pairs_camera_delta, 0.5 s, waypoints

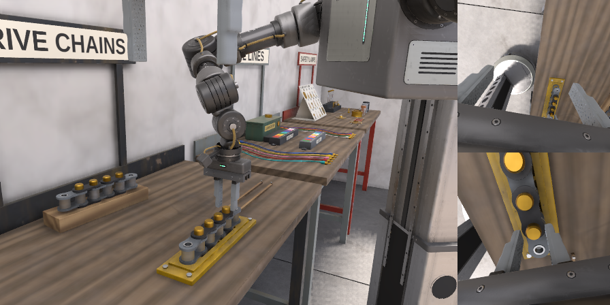R -6 131 907, -3 97 25, -89 -14 44, 33. L -52 -104 362, -2 97 25, -83 -16 53, 110. Base. Camera 440, 3 -97 -25

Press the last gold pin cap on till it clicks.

R: position x=+0 y=-7 z=-2 rotation rx=+0.1 ry=+0.0 rz=+0.0 grip=-21 | L: position x=+0 y=+0 z=+0 | base forward=+0 left=+0 turn_left=+0.0
